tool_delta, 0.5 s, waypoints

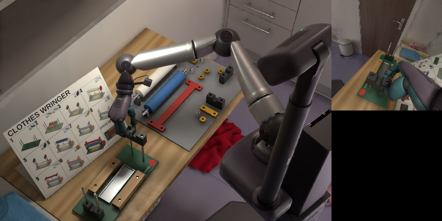R -123 1361 998, 29 93 -20, -54 -2 -84, 18, tips 15 31 124, 23 64 125, 6 64 125, -10 43 56, -22 42 51. Base. Camera 1534, 0 78 63, 100 0 0

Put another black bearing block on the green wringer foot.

R463499595500500500485t504531487i499485494m499485494r500500500l500500500 B500500500
